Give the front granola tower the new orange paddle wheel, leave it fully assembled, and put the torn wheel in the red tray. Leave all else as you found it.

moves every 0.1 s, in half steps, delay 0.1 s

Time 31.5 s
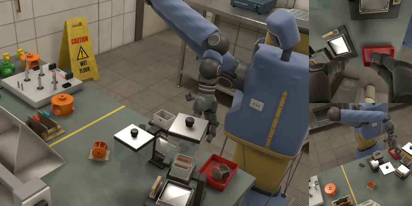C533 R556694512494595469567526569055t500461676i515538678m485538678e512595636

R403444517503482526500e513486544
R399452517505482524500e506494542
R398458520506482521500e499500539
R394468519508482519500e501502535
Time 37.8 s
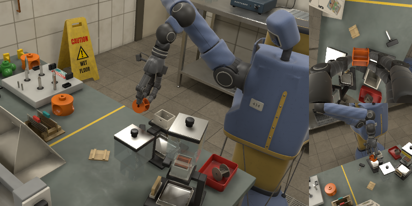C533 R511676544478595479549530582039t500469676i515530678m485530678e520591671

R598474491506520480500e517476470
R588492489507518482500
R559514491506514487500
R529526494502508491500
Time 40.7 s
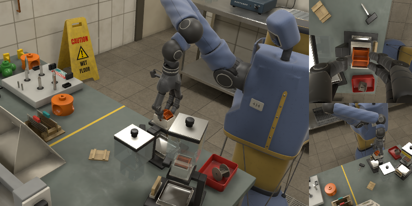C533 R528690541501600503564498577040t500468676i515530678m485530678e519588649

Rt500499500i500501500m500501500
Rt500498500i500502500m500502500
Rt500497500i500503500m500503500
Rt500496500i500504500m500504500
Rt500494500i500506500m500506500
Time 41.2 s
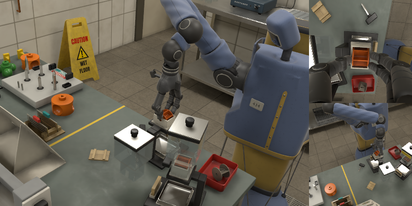C533 R528690541501600503564498577045t500466676i515533678m485533678e519588649

Rt500496500i500504500
hold
Rt500499500
hold
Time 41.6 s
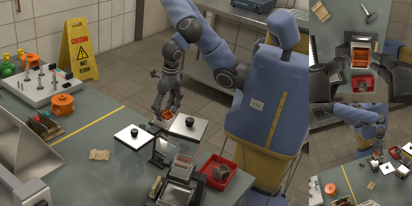C533 R528690541501600503564498577055t500461676i515538678m485538678e519588649

hold
R502478502t500492500i500508500m500508500
R503460504496496503500
R497452515488490511500i500507500
R489458529481484518500
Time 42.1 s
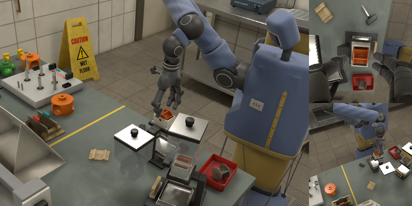C533 R527683542498600499562502579069t500454676i515545678m485545678e521586654

R479476547478480525500
R472500556481478526500e482542605
R469524561485476527500e481548601
R467542561489474527500e498536594
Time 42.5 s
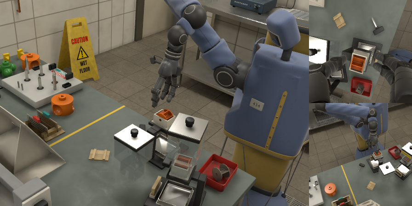C533 R521683553482597483546524585071t500453676i515546678m485546678e519593675

R469558561496472523500e495536578
R471572563506470519500e481546559
R470582557516468509500e489530537
R471580548522470498500e489520516
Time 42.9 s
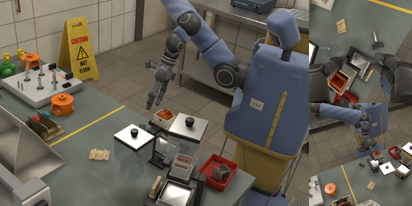C533 R513699565474594480523526594071t500453676i515546678m485546678e518600688

R477572539524472487500e476524501
R480568532523476481500
R481564528522478477500
R484558523520480478500
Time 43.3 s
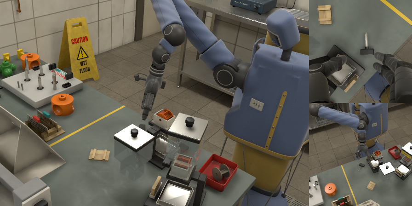C533 R509712572486599490508511599071t500453676i515546678m485546678e514603687

R491544516517484480500
R496532509511488486500
R499516504507494493500
R503504504502498498500
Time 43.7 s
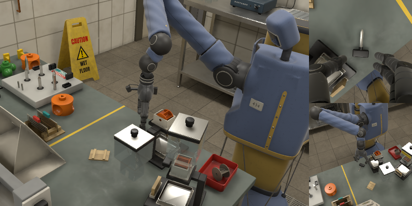C533 R507722575500600500497500600071t500453676i515546678m485546678e509607681

R502496502
hold
R502500500
R506520499
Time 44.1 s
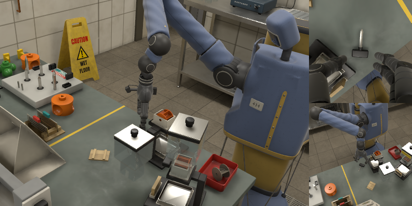C533 R507722575500600500497500600071t500453676i515546678m485546678e509607681

R508540498500502500500
R506550499
R502548500
R502538500
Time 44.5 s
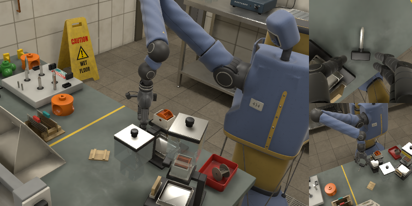C533 R507732575500600500498500600071t500453676i515546678m485546678e505611678

R504526499
R504510499
hold
hold
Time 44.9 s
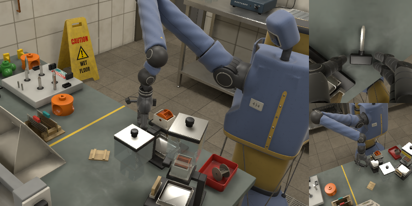C533 R507736575500600500498500600071t500453676i515546678m485546678e504612677

Rt500505500i500495500m500495500
hold
Rt500505500i500495500m500495500
Rt500505500i500495500m500495500
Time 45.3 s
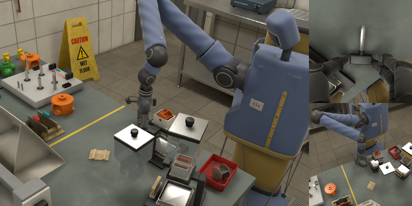C533 R507736575500600500498500600061t500458677i515541678m485541678e504612678

Rt500505500i500495500m500495500
Rt500505500i500495500m500494500
Rt500504499i500497499m500497499
Rt500514497i500490498m500490498
Rt500523494i500483496m500483496
Rt500525493i500481496m500481496
Rt500525493i500480496m500479495
hold
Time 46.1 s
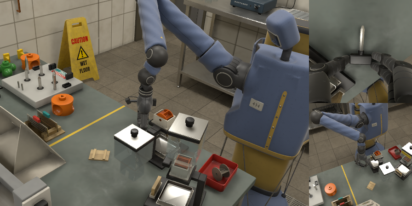C533 R507736575500600500498500600054t500462676i515538678m485538678e503612678

hold
R502480502498498502500i500480495
R504460501497496507500
R506442501494490513500
R508434500490484520500
